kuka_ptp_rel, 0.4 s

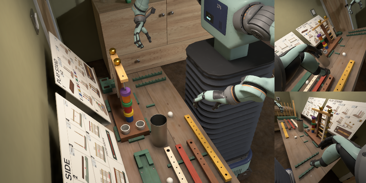R joints 57 95 -77 128 129 -24 4, 346 -209 202, -29 50 -82, 87 49 0, 52, tips 13 7 104, 18 71 106, 3 71 105. L joints -36 65 27 133 111 -52 -2, 295 331 203, 9 -34 -93, -86 44 -25, 51, tips 12 -7 105, 18 -71 105, 4 -71 105. Torso joints 307. Base. Camera 691 941 882, -18 -75 -64, -95 30 -9

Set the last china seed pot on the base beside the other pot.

END
